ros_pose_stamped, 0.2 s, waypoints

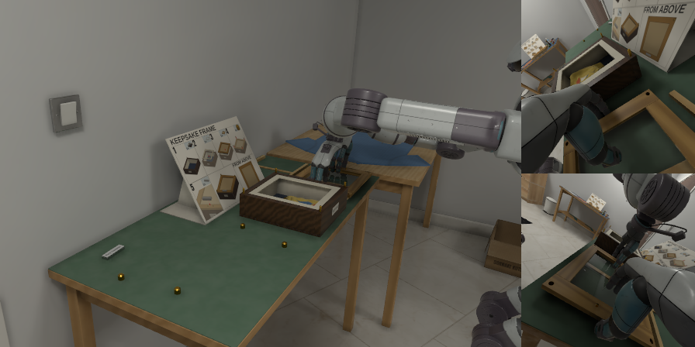R 797 -246 36, -1 18 -98, -3 98 18, 74, tips 21 11 153, 30 105 155, 5 106 154. L 788 -21 34, 1 -13 -99, 3 -99 13, 75, tips 21 -10 153, 30 -105 154, 6 -106 155. Base. Camera 186 1451 637, 48 -81 -34, -85 -52 3
right_pose: {position: {x: 0.7967, y: -0.2456, z: 0.0356}, orientation: {x: 0.016, y: -0.996, z: -0.091, w: 0.003}}
right_gripper: {position: 0.0743}
right_thumb: {thumb_x: 0.0211, thumb_y: 0.0108, thumb_z: 0.1533}
right_index: {index_x: 0.0298, index_y: 0.1054, index_z: 0.1546}
right_middle: {middle_x: 0.0055, middle_y: 0.1055, middle_z: 0.1543}
left_pose: {position: {x: 0.7882, y: -0.0210, z: 0.0342}, orientation: {x: 0.998, y: 0.016, z: 0.002, w: 0.067}}
left_gripper: {position: 0.0747}
left_thumb: {thumb_x: 0.0214, thumb_y: -0.0104, thumb_z: 0.1534}
left_index: {index_x: 0.0300, index_y: -0.1053, index_z: 0.1544}
left_middle: {middle_x: 0.0055, middle_y: -0.1056, middle_z: 0.1548}
base: {forward: 0.0000, left: 0.0000, turn_left: 0.000}

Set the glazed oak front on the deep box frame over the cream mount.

right_pose: {position: {x: 0.7959, y: -0.2415, z: 0.0356}, orientation: {x: 0.016, y: -0.996, z: -0.091, w: 0.003}}
right_gripper: {position: 0.0745}
right_thumb: {thumb_x: 0.0212, thumb_y: 0.0105, thumb_z: 0.1532}
right_index: {index_x: 0.0297, index_y: 0.1050, index_z: 0.1547}
right_middle: {middle_x: 0.0055, middle_y: 0.1058, middle_z: 0.1543}
left_pose: {position: {x: 0.7881, y: -0.0247, z: 0.0342}, orientation: {x: 0.998, y: 0.016, z: 0.002, w: 0.067}}
left_gripper: {position: 0.0750}
left_thumb: {thumb_x: 0.0214, thumb_y: -0.0101, thumb_z: 0.1534}
left_index: {index_x: 0.0300, index_y: -0.1060, index_z: 0.1544}
left_middle: {middle_x: 0.0056, middle_y: -0.1058, middle_z: 0.1548}
base: {forward: 0.0000, left: -0.0001, turn_left: 0.000}
